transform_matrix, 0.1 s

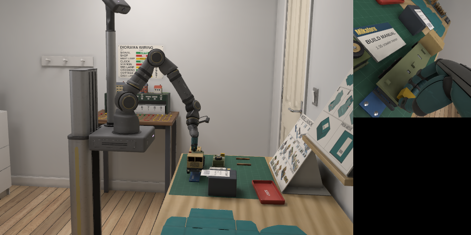R 409 -24 84, 0 2 -100, 5 -100 -2, 12, tips 13 26 104, 18 50 105, 3 50 105. Base. Camera 529 -1930 566, -11 98 -17, 99 11 1
matrix: 0.999 0.051 0.005 0.409 0.051 -0.999 0.019 -0.024 0.006 -0.019 -1.000 0.084; gripper: 0.012; thumb: 0.013 0.026 0.104; index: 0.018 0.050 0.105; middle: 0.003 0.050 0.105
base: 0.000 0.000 0.000

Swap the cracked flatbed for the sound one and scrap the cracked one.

matrix: 0.999 0.052 0.005 0.409 0.051 -0.998 0.019 -0.024 0.006 -0.019 -1.000 0.079; gripper: 0.000; thumb: 0.014 0.036 0.101; index: 0.017 0.044 0.103; middle: 0.003 0.046 0.103
